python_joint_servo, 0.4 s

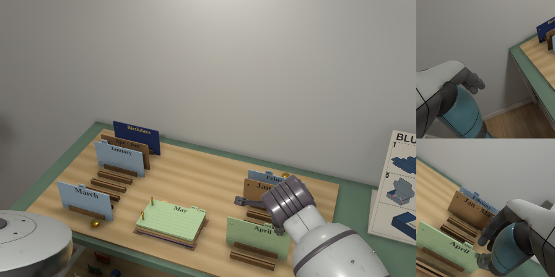R joints 148 92 -91 132 72 -78 49, 588 -433 145, 8 -1 -100, 99 -14 8, 14, tips 21 40 153, 33 75 154, 9 75 154. L joints 87 73 -9 113 76 -101 25, 631 493 243, 0 0 -100, -100 0 0, 119, tips 21 13 152, 30 -130 154, 6 -130 154. Torso joints 277. Base. Camera -190 -407 985, 78 16 -61, 21 -98 1
right.servo_j([2.578, 1.613, -1.585, 2.310, 1.256, -1.359, 0.858])
right.gripper.move(0.014)
right.move_thumb(0.021, 0.040, 0.153)
right.move_index(0.033, 0.075, 0.154)
right.move_middle(0.009, 0.075, 0.154)
left.servo_j([1.516, 1.273, -0.158, 1.973, 1.335, -1.762, 0.438])
left.gripper.move(0.119)
left.move_thumb(0.021, 0.013, 0.152)
left.move_index(0.030, -0.130, 0.154)
left.move_middle(0.006, -0.130, 0.154)
torso.move(0.277)
base.move(0.000, 0.000, 0.000)

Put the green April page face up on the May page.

right.servo_j([2.532, 1.630, -1.605, 2.327, 1.210, -1.313, 0.875])
